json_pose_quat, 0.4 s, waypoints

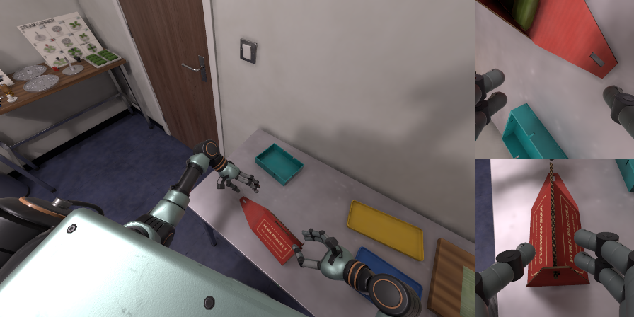R 338 -94 952, 36 67 -65, 88 -47 0, 35, tips 0 -27 146, 12 25 147, -12 25 146. L 483 142 878, 2 -67 -74, -2 74 -67, 89, tips 0 53 146, 12 -53 147, -12 -52 147. Base. Camera 121 29 1571, 56 23 -79, 38 -92 0
{"right": {"position": [0.338, -0.094, 0.952], "rotation": [0.215, -0.778, -0.467, -0.362], "gripper": 0.035, "thumb": [0.000, -0.027, 0.146], "index": [0.012, 0.025, 0.147], "middle": [-0.012, 0.025, 0.146]}, "left": {"position": [0.483, 0.142, 0.878], "rotation": [0.005, -0.015, 0.933, -0.359], "gripper": 0.089, "thumb": [0.000, 0.053, 0.146], "index": [0.012, -0.053, 0.147], "middle": [-0.012, -0.052, 0.147]}, "base": [0.000, 0.000, 0.000]}

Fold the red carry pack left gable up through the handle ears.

{"right": {"position": [0.338, -0.095, 0.952], "rotation": [0.214, -0.775, -0.471, -0.364], "index": [0.012, 0.026, 0.147], "middle": [-0.012, 0.026, 0.147]}, "left": {"position": [0.483, 0.140, 0.875], "rotation": [0.005, -0.015, 0.934, -0.358], "thumb": [0.000, 0.054, 0.146], "middle": [-0.012, -0.053, 0.147]}}
